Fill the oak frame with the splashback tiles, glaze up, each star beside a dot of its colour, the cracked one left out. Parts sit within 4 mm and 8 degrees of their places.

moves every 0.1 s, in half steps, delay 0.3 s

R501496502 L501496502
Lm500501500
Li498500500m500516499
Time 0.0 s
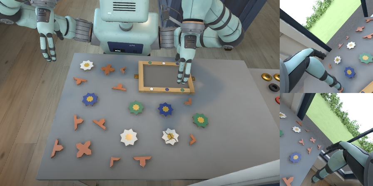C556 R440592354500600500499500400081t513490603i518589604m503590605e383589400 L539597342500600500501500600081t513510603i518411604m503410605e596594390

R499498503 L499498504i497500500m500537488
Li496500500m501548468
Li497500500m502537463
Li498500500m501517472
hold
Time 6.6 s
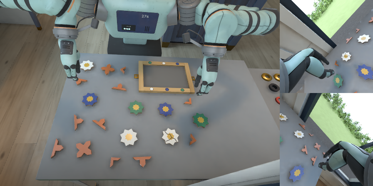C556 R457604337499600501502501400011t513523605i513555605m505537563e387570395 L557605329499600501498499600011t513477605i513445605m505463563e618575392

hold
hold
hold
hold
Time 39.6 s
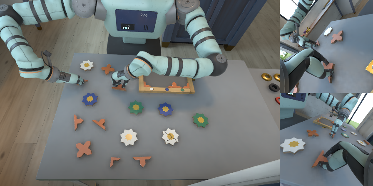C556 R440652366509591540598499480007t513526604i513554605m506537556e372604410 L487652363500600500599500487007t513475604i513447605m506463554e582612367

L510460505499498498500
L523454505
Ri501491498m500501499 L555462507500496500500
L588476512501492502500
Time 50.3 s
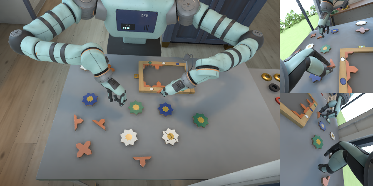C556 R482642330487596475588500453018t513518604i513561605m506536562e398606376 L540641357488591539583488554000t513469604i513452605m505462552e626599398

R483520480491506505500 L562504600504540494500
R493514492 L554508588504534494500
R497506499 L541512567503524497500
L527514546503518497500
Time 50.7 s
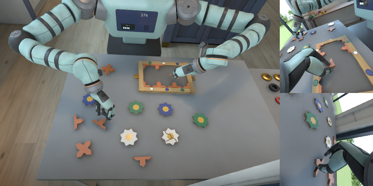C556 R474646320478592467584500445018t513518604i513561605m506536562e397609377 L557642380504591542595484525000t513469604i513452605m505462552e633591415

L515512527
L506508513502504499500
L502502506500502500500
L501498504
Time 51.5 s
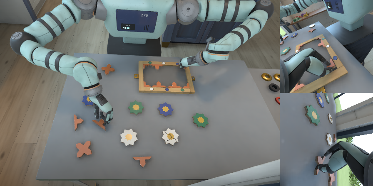C556 R473648319478591466584500445018t513518604i513561605m506536562e397610377 L566646394514590542598481507000t513469604i513452605m505462552e634586423

L498498501t502491497
hold
L498498501
hold
hold
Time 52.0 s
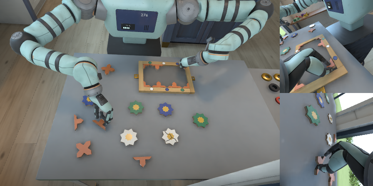C556 R473648319478591466584500445018t513518604i513561605m506536562e397610377 L566646394514590542598481507000t513469604i513452605m505462552e634586423

R499504503 L499504503500504500500
R499510503t500503500i499499500 L499510503500508500500
R499512503t500505500i499493500 L501508502
R499510503i500496500 L501504504t501494498i501507497
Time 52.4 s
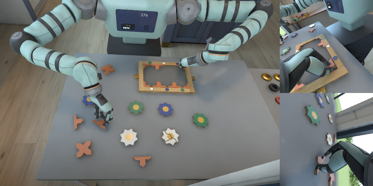C556 R473648319478591466584500445018t513518604i513561605m506536562e397610377 L565646394514590542598481507000t514469604i513452605m505462552e634586423

R499506503t500504500i500496500 L502502506t500498499i500502499
R501502502t500503500i500496500 L502500506t500501500i500499500
R501500502t500503500 L501500504t500501500i500498500
Rt500501500i500499500 Lt500502500i500498500
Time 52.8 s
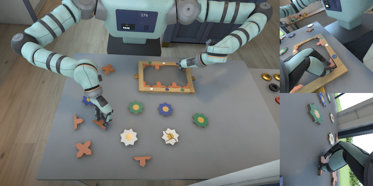C556 R473651319478591466584500445011t513523604i513557605m506536562e397612378 L566648394516590541598481504000t514470604i513452605m505462552e634588422

R498498501t500505499i501495499m500500499 Lt500502500i500498500
Rt501509497i502491497m500500497 Lt500504500i500497500
Rt501509497 L502498506
Rt501510497i501491497m500500497 L505498509t500504500
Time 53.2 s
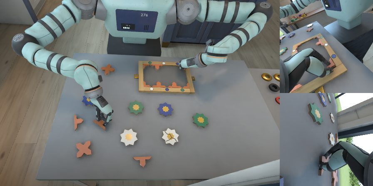C556 R474652319478591466584500445009t513524604i513555605m506536562e397612378 L566648394516590541598481504003t514471604i513450605m505462552e635588422

Rm500500497 L506498511
Rt501509498 L506498511500502500500
Rm500500497 L505498509
L505498509t500499500i500501500
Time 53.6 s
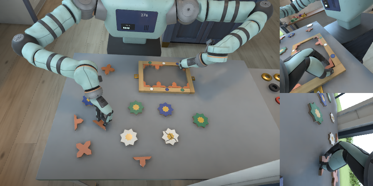C556 R473652319478591466584500445007t513525604i513553604m506536558e397612378 L567649395516590541598481504008t514475604i513447605m505462552e635586424

L507498508t500498500i500502500
Rm500500498 Lt499500500i501500500m500500502
L498498501t499502501m500502504
L490496495m500501504
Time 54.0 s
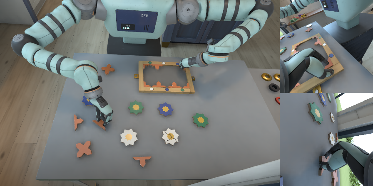C556 R473652319478592466584500445007t513526604i513553604m506536556e397612378 L568648396516590541598481504010t514475604i512445605m505462552e635585425

Rm500501498 L492496494i500500499m500501506
Lt500501500i500499500
Li499499500
Lm500500502
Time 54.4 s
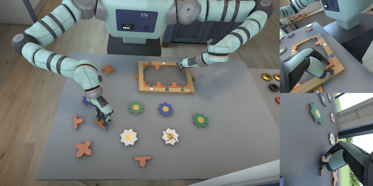C556 R474652319478591466584500445007t513525604i513553604m506536554e397612378 L567648395516590541598481503010t513477604i513445605m505463556e635586424

Lm500500502
L502500506
L504502511499500498500m500500502
L504500511
L503500510
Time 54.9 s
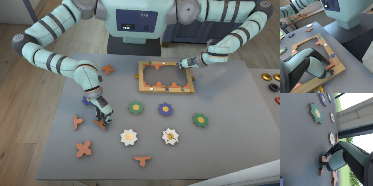C556 R473652319478591466584500445007t513526604i513553604m506537553e397612378 L567648395516590541598481503011t513477604i513444605m506464561e635587423

L506500506t500501500
Lt500503500i501499500
L500498500t499504500
L494496494i501500500
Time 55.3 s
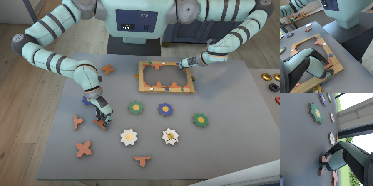C556 R473652319478591466584500445007t513526604i513553604m506537553e397612378 L568649396517590541598480503011t513477604i512443605m506464562e635585424

L492494494
Lt500500501
Lt500499500
Lt500499500
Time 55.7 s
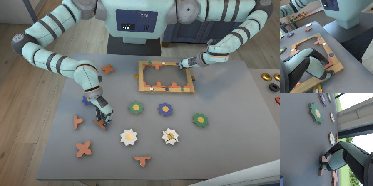C556 R474652319478591466584500445007t513525604i513553604m506537553e397612378 L568648395517590541598480503015t513480604i513442605m506464562e635587423

L501498504
L504500507
L506502511
L503500510
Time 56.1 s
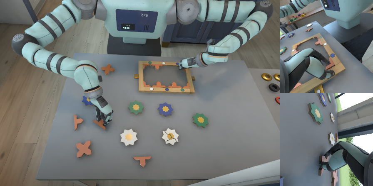C556 R473652319478591466584500445007t513525604i513553604m506537553e397612378 L567648395517590541598480503014t513480604i513442605m506464562e635587423

L503500510
L504500507
L504498505t500502500i500499500
L500498500500500500500
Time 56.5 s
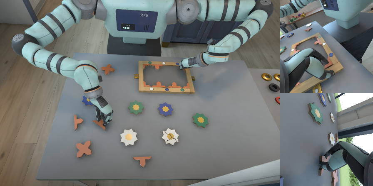C556 R473652319478591466584500445007t513526604i513553604m506537553e397612378 L568649396516590541598480503014t513479604i513442605m506464562e635585425

L494496494
hold
L496496499
hold
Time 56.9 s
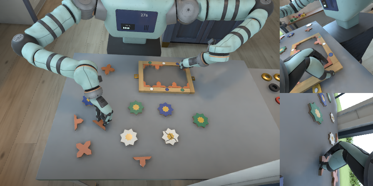C556 R473652319478591466584500445007t513526604i513553604m506537553e397612378 L568649395516590541598481504016t512481604i513440605m506464562e635586424

hold
R499484503 L499486503
R499472504 L500474500t500501500i500499500
R504460507500496500500 L501464496
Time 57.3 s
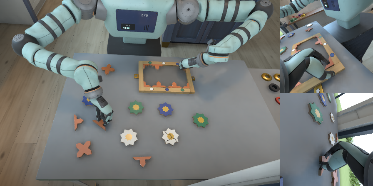C556 R473652319478591466584500445007t513526604i513553604m506537553e397612378 L568648395516590541598481504017t512481604i513440605m506464562e635586424

R515454514500490500500 L504460486496498501500i500499500
R536462528500474500500 L509468461490492503500
R557476547500458500500 L511478437487488506500
R579488561500442500500 L516488413481484506500
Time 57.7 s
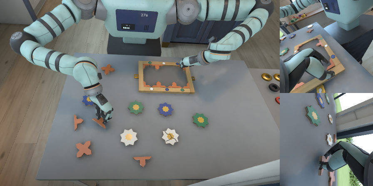C556 R474645320479591466585500447007t513525604i513553604m506537553e397608377 L568643394516590541598481504018t512482604i513440605m506464562e634583425

R592496571500432500500e537520478 L519494397477482505500e498520469
R598498576500428500500e548524474 L519496391477480505500
R599498577502426499500e560520470 L519496391474480504500
R599496577502426499500e570518469 L519498395473480502500
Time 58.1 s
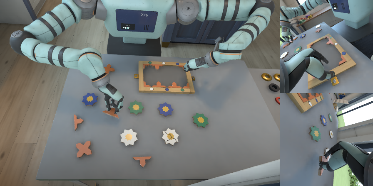C556 R489641330491591460598500480007t513525604i513553604m506537553e402609373 L571639377508595531598486516018t512482604i513439605m506464562e634586421

R598498576500426500500 L517498398473480502500
R600498575499426498500 L516498407475480502500
R600498575501426497500 L512498420479482500500
R597496574502428499500 L508496441485488499500
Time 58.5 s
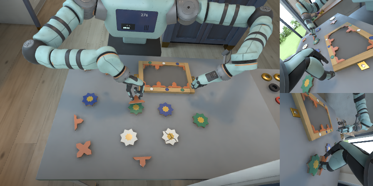C556 R512641346513591462594501534007t513525604i513553604m506537553e417612366 L575639353501599515595494532018t512482604i513439605m506464562e633592414

R597496574500428500500 L506496460489492497500
R597498574499428498500 L503496478491494499500
R594498570499432498500 L499496492
R584504563499440498500
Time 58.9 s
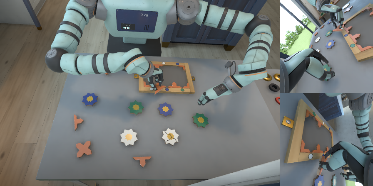C556 R535642362531592475562500579007t513525604i513553604m506537553e442614362 L577639336500600503591499542018t512482604i513439605m506464562e631595408

R570510553499448498500
R553512540499460498500
R536514528500472500500
R518512517500484500500
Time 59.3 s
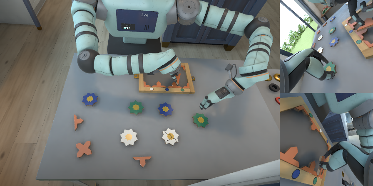C556 R555643376540592493517500599007t513525604i513553604m506537553e469613366 L578639334500600500590500544018t512482604i513439605m506464562e631596408

R507508508e514496506
hold
L498496501
hold
